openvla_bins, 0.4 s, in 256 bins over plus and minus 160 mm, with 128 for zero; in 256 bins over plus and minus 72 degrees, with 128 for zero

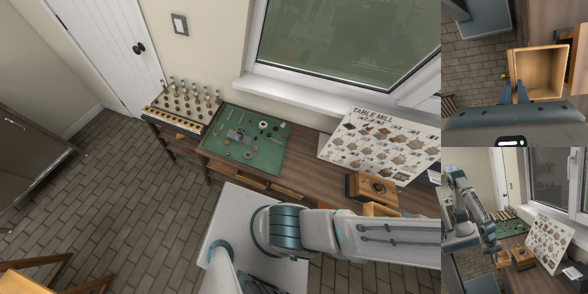R 657 333 562, 0 50 87, 45 -78 44, 11. Base. Camera 755, 0 -50 -87

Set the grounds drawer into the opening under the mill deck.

133 131 152 128 126 125 0 128 128 128
